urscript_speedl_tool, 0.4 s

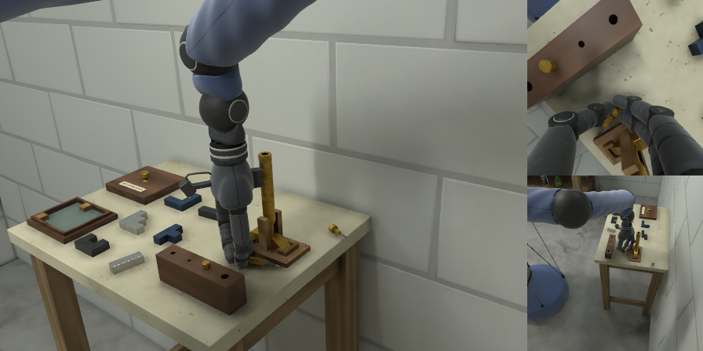R -75 485 781, 0 100 0, -22 0 98, 3, tips 0 -15 176, 15 5 176, -15 17 179. Camera 509, -3 40 92, 100 7 0

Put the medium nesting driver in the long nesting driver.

speedl(in_tool([-0.001, -0.004, -0.126, -0.24, 0.10, 0.13]), a=5)
rq_move(255)
set_thumb([0.000, 0.000, 0.000])
set_index([0.000, 0.000, 0.000])
set_middle([0.000, 0.000, 0.000])
